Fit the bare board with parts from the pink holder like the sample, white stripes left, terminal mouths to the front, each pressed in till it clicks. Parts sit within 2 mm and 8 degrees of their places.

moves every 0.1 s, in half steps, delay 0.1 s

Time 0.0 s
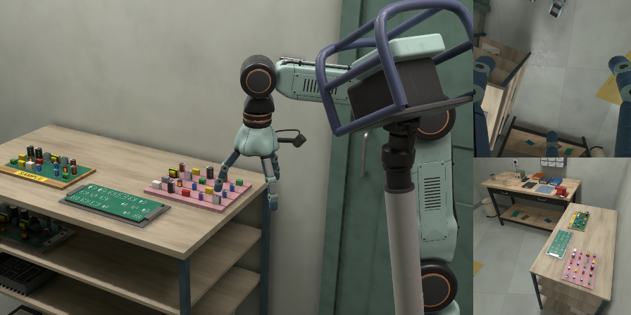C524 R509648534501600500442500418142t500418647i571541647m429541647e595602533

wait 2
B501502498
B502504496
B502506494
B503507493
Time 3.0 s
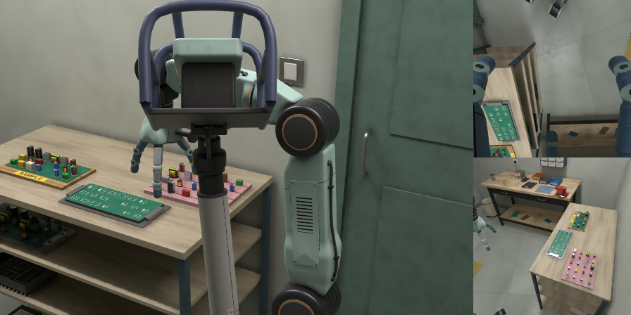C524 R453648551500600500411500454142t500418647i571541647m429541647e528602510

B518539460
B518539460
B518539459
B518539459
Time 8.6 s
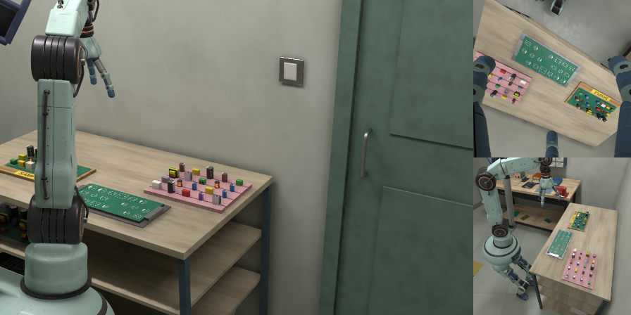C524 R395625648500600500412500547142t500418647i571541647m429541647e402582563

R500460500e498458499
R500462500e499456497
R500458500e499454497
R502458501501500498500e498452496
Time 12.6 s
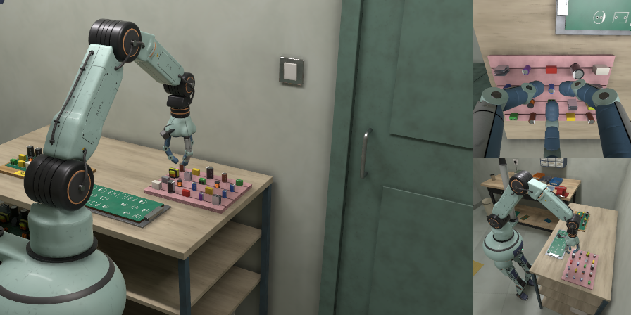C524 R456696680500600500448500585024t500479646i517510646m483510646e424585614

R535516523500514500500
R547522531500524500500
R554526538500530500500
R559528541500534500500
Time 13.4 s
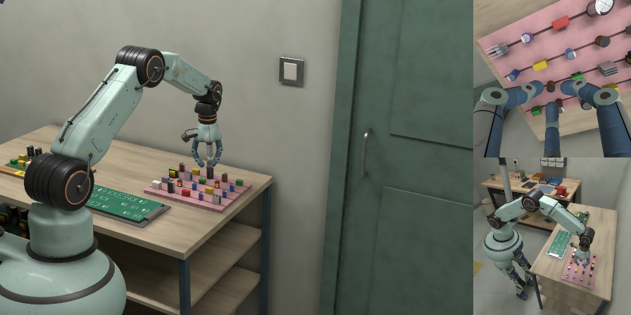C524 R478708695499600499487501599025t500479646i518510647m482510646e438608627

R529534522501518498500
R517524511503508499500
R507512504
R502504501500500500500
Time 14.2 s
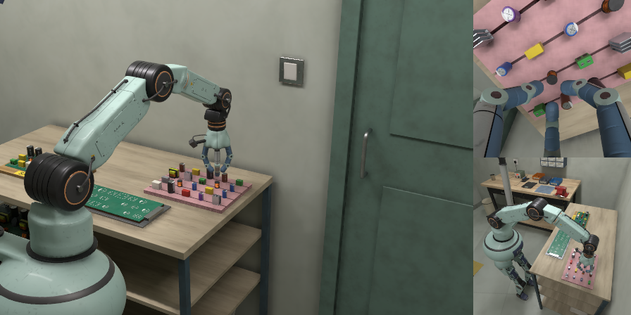C524 R483714698500600499496501600025t500479646i518510647m482510646e441616630

R498534499
R500534500
R500532500
R500528500
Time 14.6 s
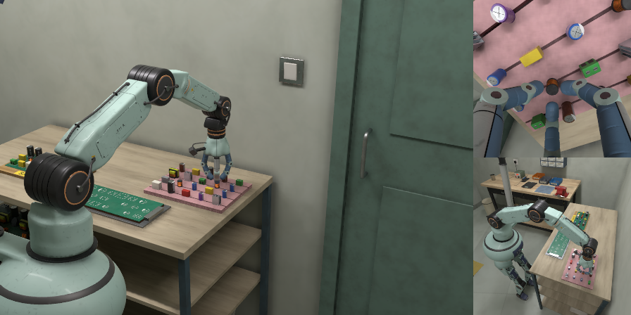C524 R483721698500600499496501600025t500479646i518510647m482510646e442618631

R500520500
R500512500
hold
R500502500
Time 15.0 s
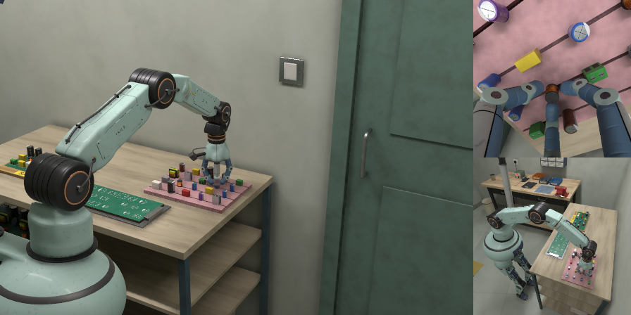C524 R483725698500600499496501600025t500479646i518510647m482510646e442621632

Rt500505500i496497500m504498500
hold
Rt500505500i495497500m504497500
Rt500505500i495498500m504497500
Rt500505500i495498500m504497500
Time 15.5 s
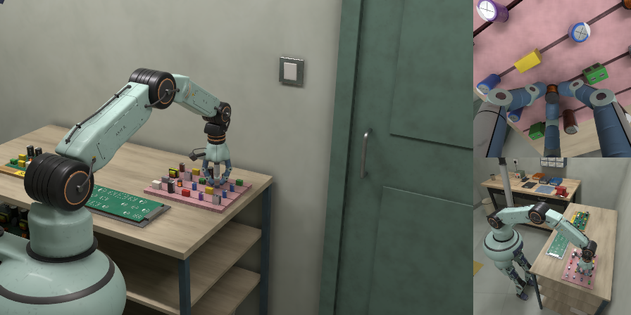C524 R483725698500600499496501600017t500484647i514508647m486508647e442621632

Rt500505497i493496496m507496496
Rt500514492i481489487m519489487
Rt500522486i471483477m529483477
R500498500t500524484i470483475m531483475
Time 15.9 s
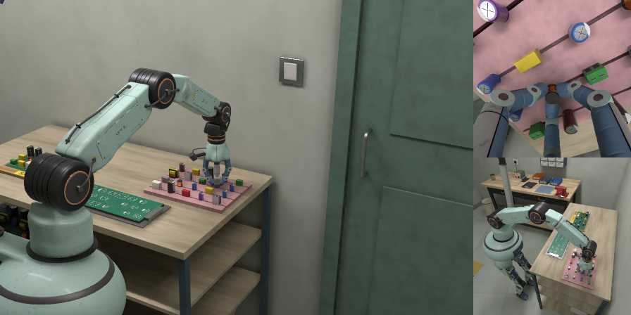C524 R483725698500600499496501600013t500486646i512507646m487507646e442621632

R500486500i471483476
R500472500t500523485
R500452500
R495440497t500522486i472482477
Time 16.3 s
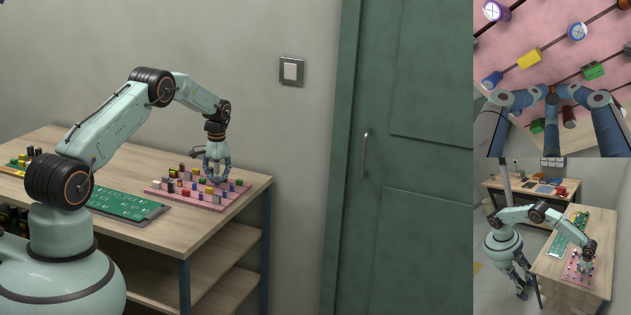C524 R483722698500600500496500600011t500487645i511507646m487507646e442619632

R469442482
R438456464
R418472453
R413488450499502502500
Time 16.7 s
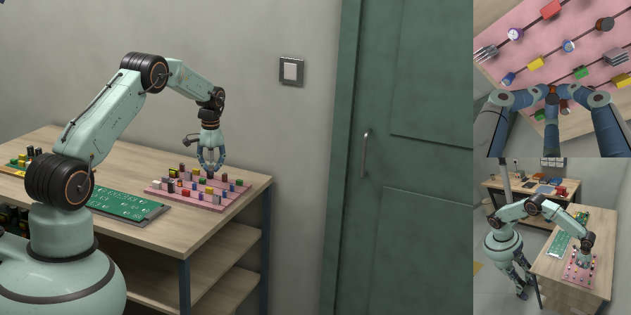C524 R474709692500600500496500600011t500487645i511507646m487507646e434602625

R412496449
R412498449i473481477m531485476
R411498446
R413500447
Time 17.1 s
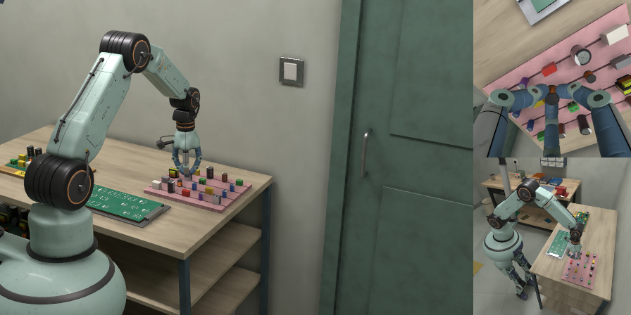C524 R454708681500600500497500600011t500487645i511507646m487507646e424589618

R412502449
R413504450
R413508450500502500500
R415514451
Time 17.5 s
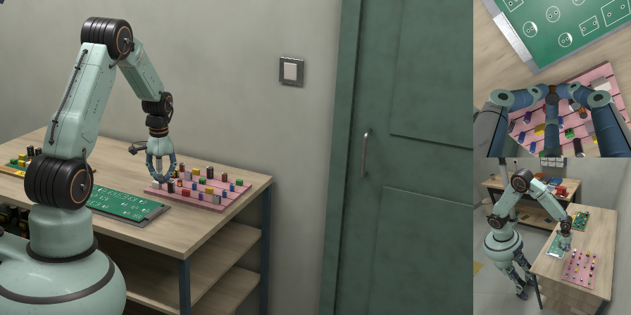C524 R437708671500600500497500600011t500487645i511507646m487507646e417582613

R425520457
R443528467
R467530481
R488526492
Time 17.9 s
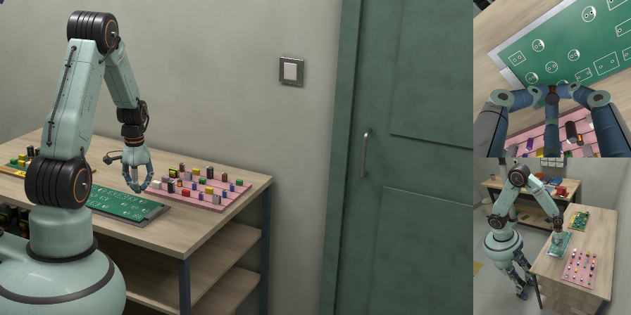C524 R420714660500600500498500600011t500487645i511507646m487507646e410579612

R497516498
hold
R500500500
hold
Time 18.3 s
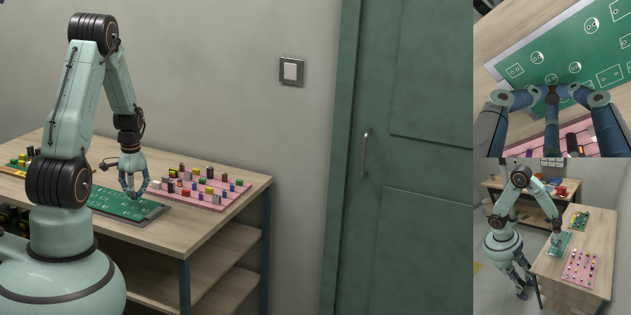C524 R419716660500600500498500600011t500487645i511507646m487507646e411580613

R500502500
R501510498
R499520497i473480476m532485475
R499522497
R500518500
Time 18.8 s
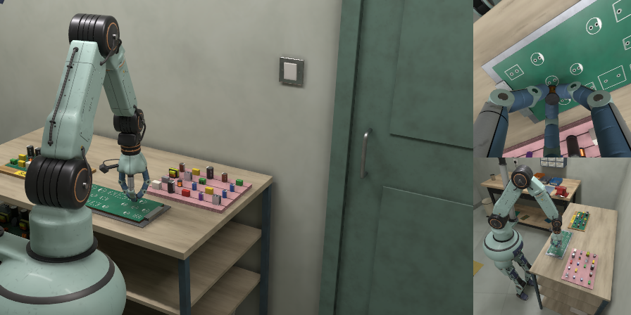C524 R419719660500600500498500600011t500487645i511507646m488507646e411582615

R500512500
R500508500
R500506500
R500506500
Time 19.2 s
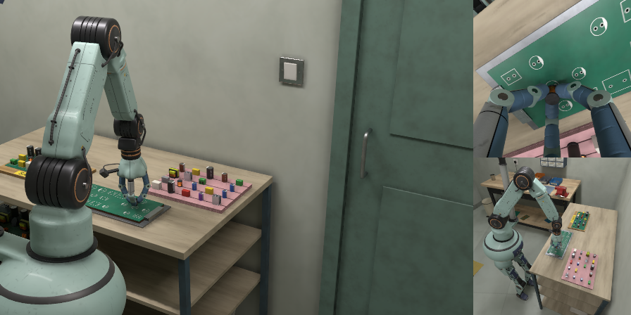C524 R419722660500600500498500600011t500487645i511507646m488507646e412583617

R500504500
R500504500t499522486m530484476
R500504500t499520488i474484479m527485479
Rt499522486i471483476m529483476
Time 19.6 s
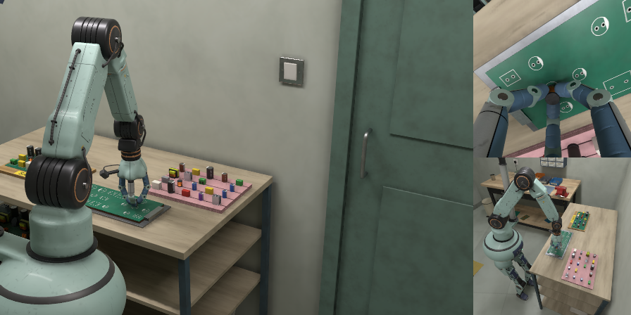C524 R419723660500600500498500600011t500487645i513505646m489508645e412584617

hold
Rm529483477
hold
R500506500
R500508500
R500514500
R500520500
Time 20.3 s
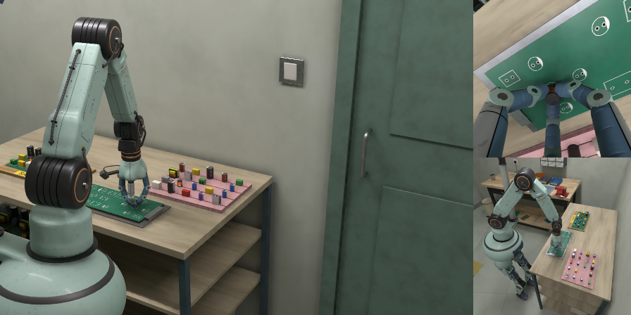C524 R419723660500600500498500600011t500487645i512505645m489508645e412584617

R500522500
R500522500t500523486i470485477m528482477
R500524500
R500520500
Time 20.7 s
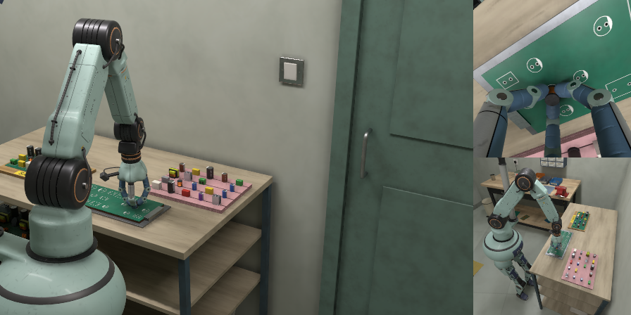C524 R419724660500600500498500600011t500487645i512505645m489508645e412585618

R500512500
R500504500
R500500500
R500496500
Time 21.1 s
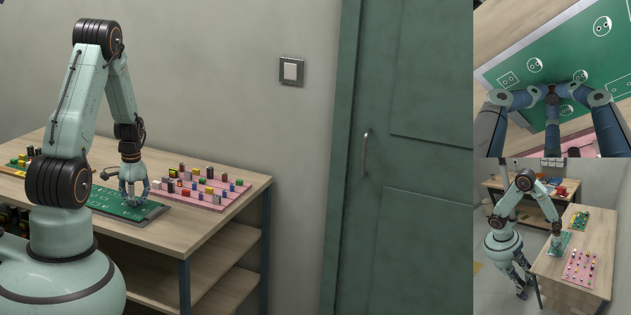C524 R419724660500600500498500600011t500487645i512505645m488508645e412585618

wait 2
Rt500518490i476488484m523486484
Rt500506497i491495496m508495496
Rt500499500i501500500m499500500
Rt500497500i502501500m498501500
Rt500497499i502502499m498502499
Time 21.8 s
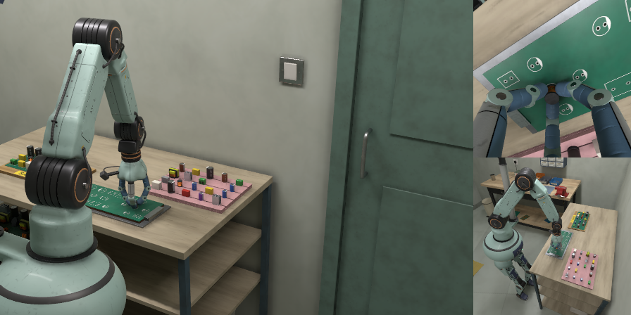C524 R419724660500600500498500600015t500484646i514506646m487508646e412584618

hold
hold
Ri502501500m499500500
R500498500t500499501i502502501m498500501
R500488500t500498502i502502501m497500501
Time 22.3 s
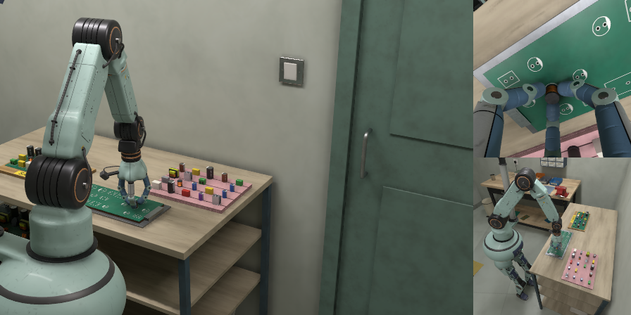C524 R419724660500600500498500600020t500482645i516508645m485510645e412584618

R500474500t500498502i502502501
R500454500t500498501m498501501
R502440504t500493501i506504501m494504501
R514442533498506499500t500494500
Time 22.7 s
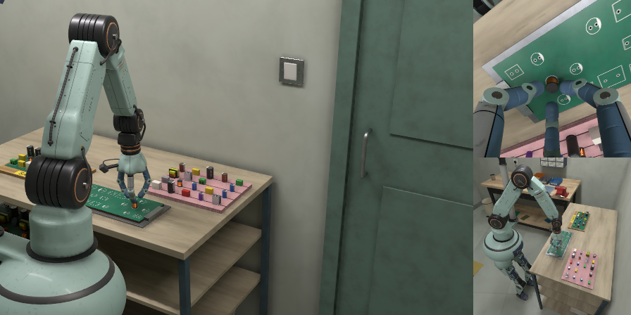C524 R419716660500600500498500600025t500479647i518510646m482510646e411581614

R529456565498514499500t500495500i504503500
R539474586500520500500m498501500
R541486594500524500500
R541494594500526500500
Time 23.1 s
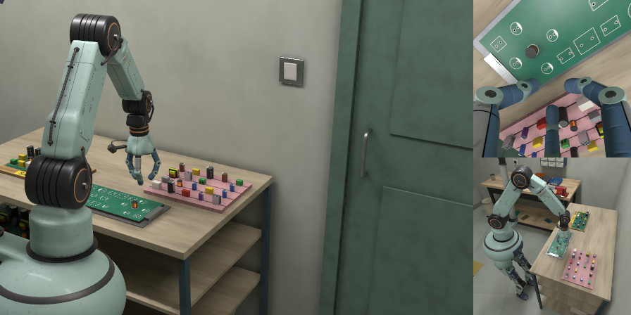C524 R426707675500600499510501600037t500473647i523513647m477513647e412581614

R541496594500526500500
R541498594502526501500
R541502594503526499500
R541506594501524498500
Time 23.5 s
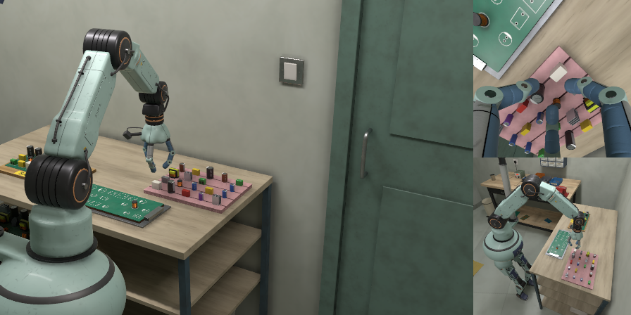C524 R436707698499600499531502595037t500473647i523513647m477513647e417596628

R540508591501524498500
R535512581503520499500
R528514567503514499500
R519518544503508499500
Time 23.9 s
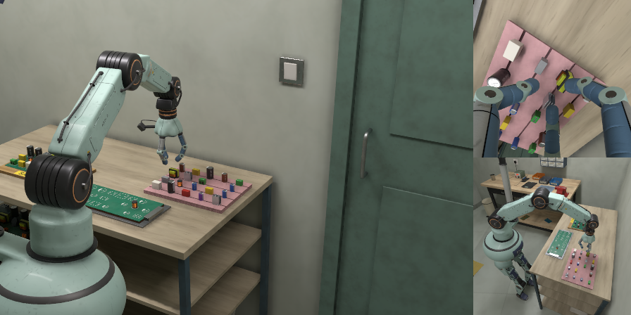C524 R443710715499600498545502589037t500473647i523513647m477513647e421614638

R511518524503504499500
R505510511
hold
R500500500500500500500
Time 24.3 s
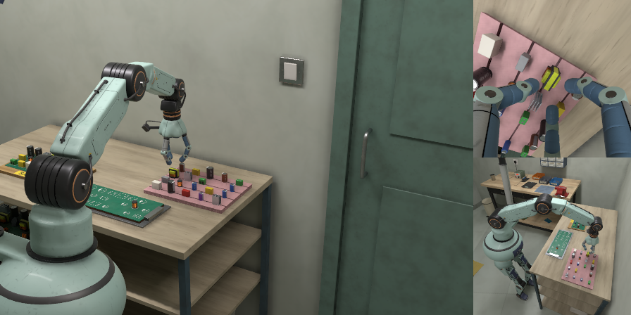C524 R445712719500600499547501588037t500473647i523513647m477513647e422619641

hold
hold
R500512500
R501526498
R503534499
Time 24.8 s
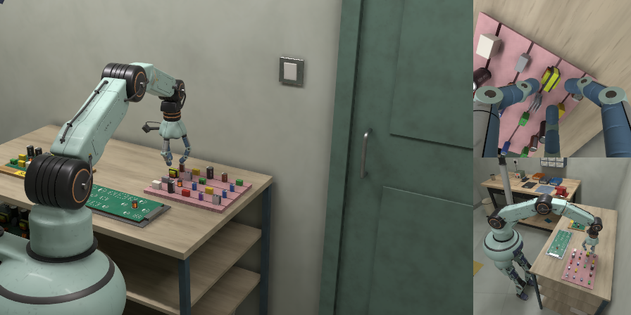C524 R445715719499600499547501588037t500473647i523513647m477513647e422620641

R502534501
R500532500
R498528499
R500520500
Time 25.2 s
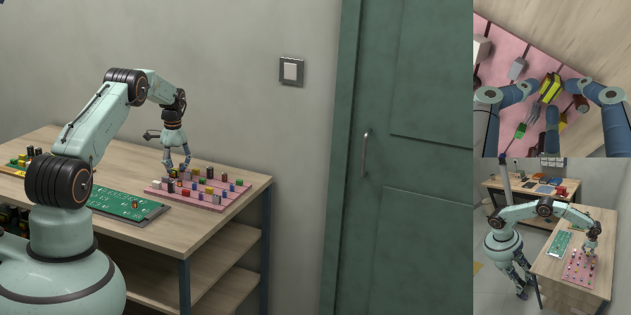C524 R445721719499600499547501588037t500473647i523513647m477513647e423623642

R500512500
hold
R500502500
Rt500505500i496497500m504497500
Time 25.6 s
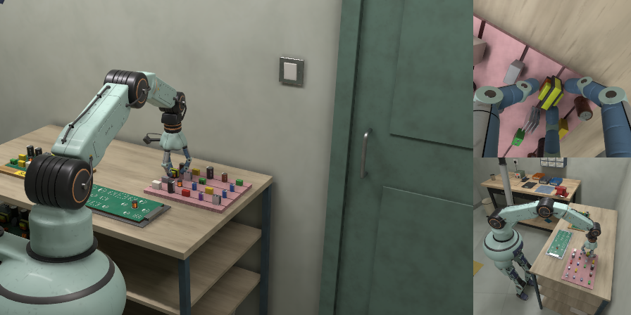C524 R445724719499600499547501588037t500473647i523513647m477513647e423625643

hold
Rt500505500i496498500m505497500
Rt500505500i495498500m505497500
Rt500505498i494497497m506497497
Rt500515493i482489490m518489490
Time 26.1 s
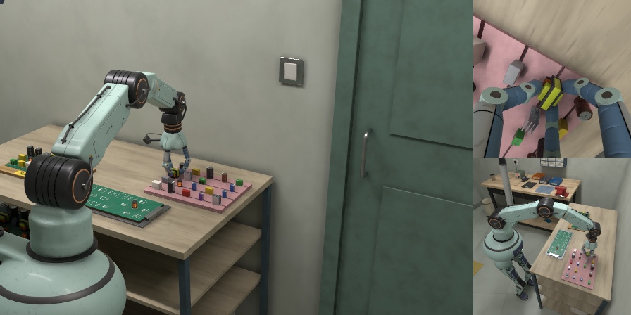C524 R445724719499600499547501588028t500478647i519511647m481511647e423625643

Rt500524487i472483480m529483480
Rt500526485i470482478m531482477
R500496500m530482478
R500486500
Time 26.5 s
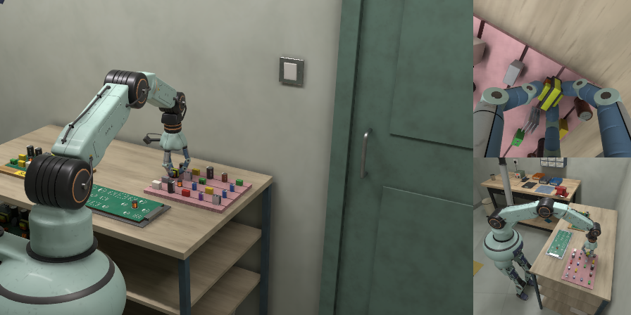C524 R445724719499600499547501588024t500480646i517510645m483510646e423625643

R500470500
R500448500i471482479
R494432494
R469440470
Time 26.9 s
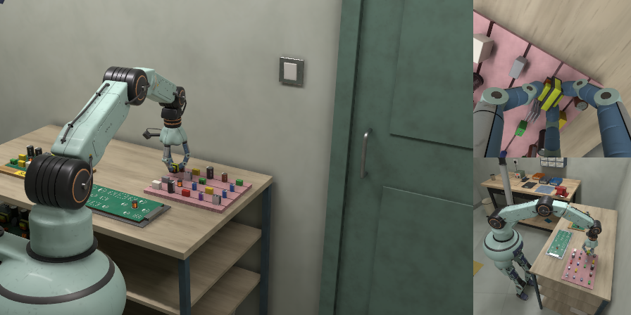C524 R445715719500600499547501588024t500480646i517510645m483510646e422618640

R444458444
R428476428
R424490426
R424498423
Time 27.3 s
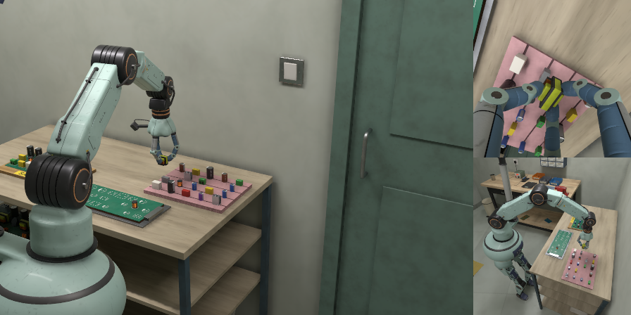C524 R434707708500600500547500588024t500480646i517510645m483510646e417603633

R424500423497502501500
R424504426
R428510428
R435520435
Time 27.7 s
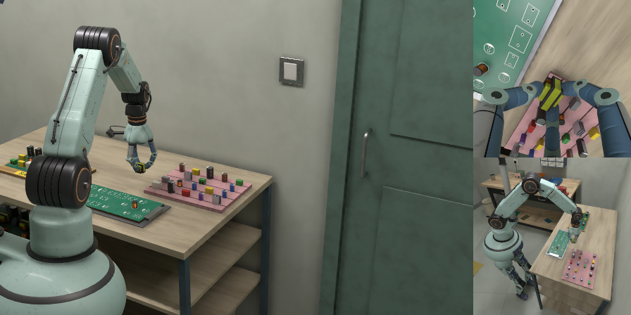C524 R418707691500600499547501588024t500480646i517510645m483510646e409590624

R449526447
R469530470
R487528487
R497518498
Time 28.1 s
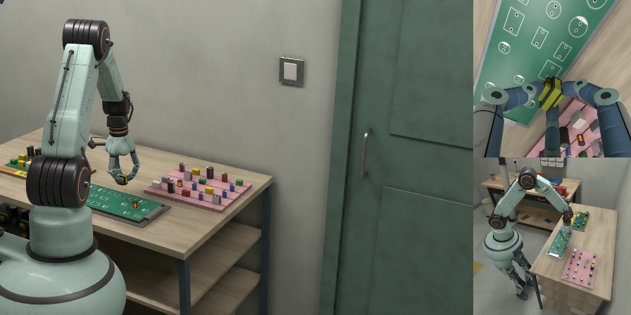C524 R407712680500600499547501588024t500480646i517510645m483510646e404586621

hold
Ri472481480m529481479
R501498498500502500500
hold
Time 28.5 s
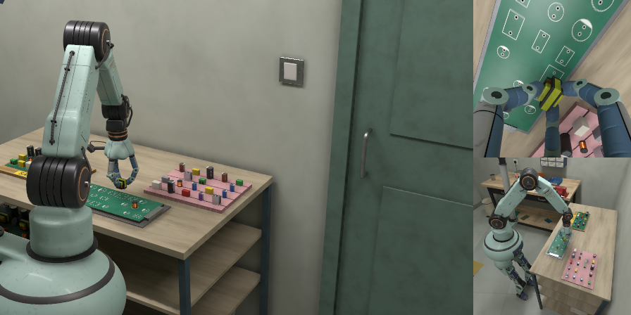C524 R406715680500600499548501588024t500480646i517510645m483510646e404587622

R500500500
R499502502
R499512502
R500520500499500502500
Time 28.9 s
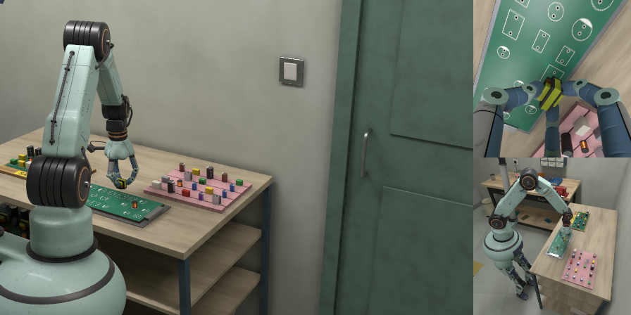C524 R406715680500600499548501588024t500480646i517510645m483510646e404587622

R500522500
R500520500
R500514500
R500510500
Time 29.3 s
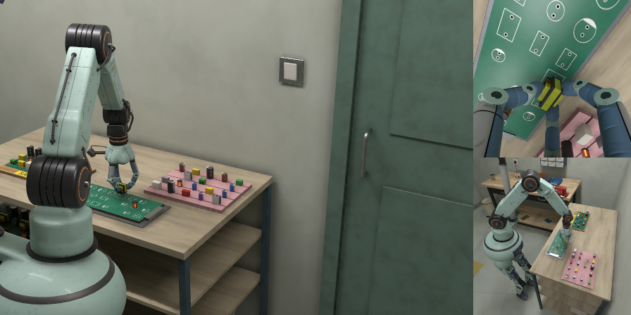C524 R406720680499600498548502588024t500480646i517510645m483510646e405590625

R500506500
R500506500
R500506500
R500506500
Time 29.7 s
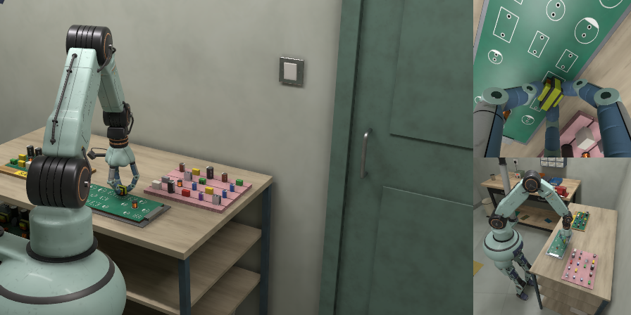C524 R406721679499600498548502588024t500480646i517510645m483510646e405591626

hold
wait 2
R500500500t500513494i485489492m515489491
Rt500500499i499500500m501500500
Rt500498500i502501500m498501500
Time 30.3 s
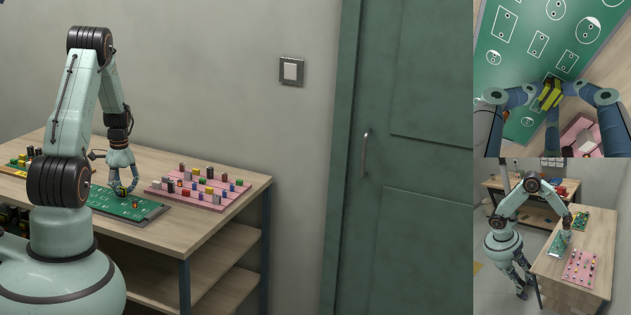C524 R406722679499600498548502588024t500480646i517510646m483510646e405591626

Rt500497500i503502500m497502500
hold
hold
Rm499501500
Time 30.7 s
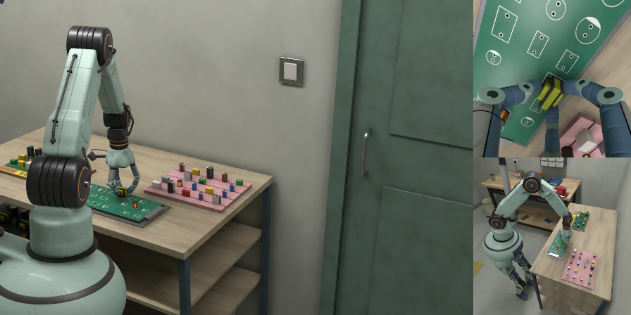C524 R406722679499600498548502588032t500476646i521512646m480512646e405591626

Rt500499500i501500500m498501500
R500496500t500498500
R500490500i501501500
R500484500
R499480497503500499500
R499478497
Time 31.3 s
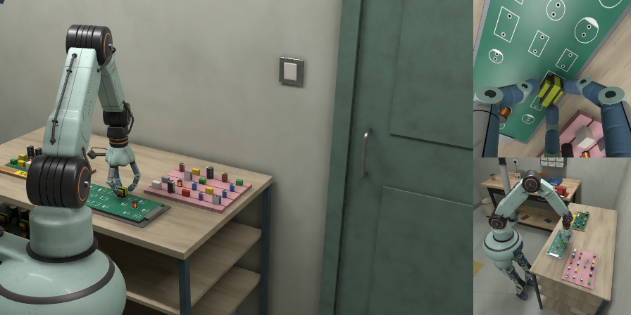C524 R406720680499600498548502588035t500474646i522513646m478513646e405590625

R499480497501500498500i501500500
R498486499
hold
R500498500
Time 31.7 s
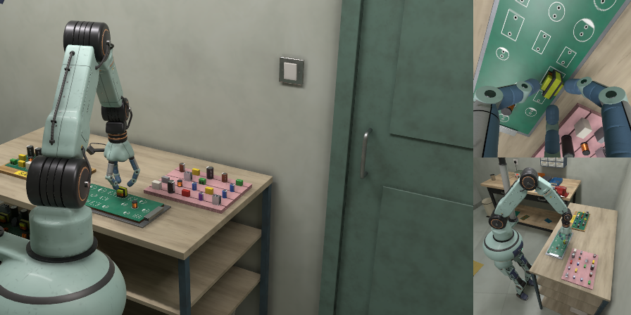C524 R406716679500600500548500588036t500474646i522513646m478513646e404587622

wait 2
Rt500504500i497498500m503498500
hold
Rt500504500i497498500m503498500
Rt500504500i497498500m503498500
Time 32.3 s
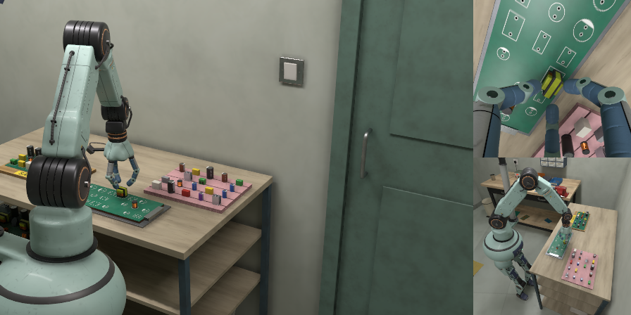C524 R406716679500600499548500588031t500477646i521512646m480512646e404587622

Rt500504500i497498500m503498500
Rt500504500i497498500m503498500
Rt500504500i496498500m503498500
Rt500504500m503498500
